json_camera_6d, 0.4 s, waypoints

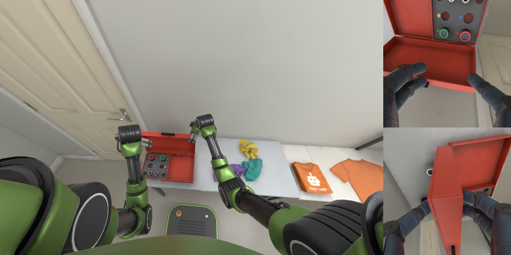R -6 70 860, -35 66 66, -7 69 -72, 38, tips 0 -28 146, 12 27 147, -12 27 147. L -273 98 721, 17 32 93, -98 1 18, 59, tips 0 39 146, 12 -37 146, -12 -37 146. Base. Camera 941, 0 -59 -81
{"right": {"position": [-0.006, 0.070, 0.860], "rotation": [0.933, 0.299, 0.198, -0.066, 0.687, -0.723], "gripper": 0.038, "thumb": [0.000, -0.028, 0.146], "index": [0.012, 0.027, 0.147], "middle": [-0.012, 0.027, 0.147]}, "left": {"position": [-0.273, 0.098, 0.721], "rotation": [-0.052, 0.948, -0.313, -0.983, 0.006, 0.182], "gripper": 0.059, "thumb": [0.000, 0.039, 0.146], "index": [0.012, -0.037, 0.146], "middle": [-0.012, -0.037, 0.146]}, "base": [0.000, 0.000, 0.000]}

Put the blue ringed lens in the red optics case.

{"right": {"position": [-0.007, 0.075, 0.852], "rotation": [0.934, 0.288, 0.212, -0.067, 0.724, -0.687], "gripper": 0.028, "thumb": [0.000, -0.023, 0.146], "index": [0.012, 0.023, 0.146], "middle": [-0.012, 0.023, 0.146]}, "left": {"position": [-0.272, 0.097, 0.721], "rotation": [-0.059, 0.947, -0.316, -0.983, 0.000, 0.185], "gripper": 0.060, "thumb": [0.000, 0.039, 0.146], "index": [0.012, -0.038, 0.147], "middle": [-0.012, -0.037, 0.147]}, "base": [0.000, 0.000, 0.000]}
